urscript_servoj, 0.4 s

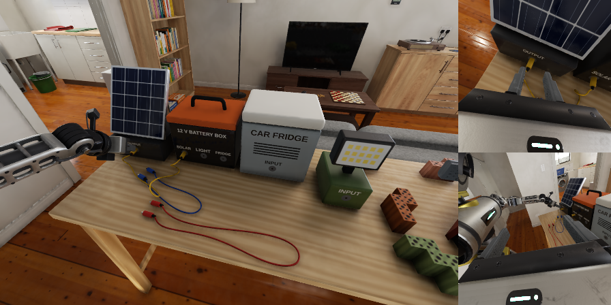R joints 9 30 33 138 -54 87 -22, 263 -170 354, 10 99 -7, 99 -10 -5, 110. L joints 22 74 -31 95 -134 42 40, 532 492 100, 72 16 -68, 22 -98 0, 36. Torso joints 406. Base. Camera 123 21 491, 76 20 -62, 25 -97 0
servoj([0.1585, 0.5290, 0.5696, 2.4119, -0.9365, 1.5258, -0.3793]) # right
rq_move(0) # right
servoj([0.3790, 1.2904, -0.5400, 1.6600, -2.3402, 0.7407, 0.6941]) # left
rq_move(170) # left
set_torso([0.406])
set_base([0.000, 0.000, 0.0000])

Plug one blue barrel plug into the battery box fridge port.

servoj([0.4376, 1.1076, -0.5277, 1.7802, -2.7068, 1.1562, 1.0901]) # left
set_base([0.000, 0.000, 0.0001])
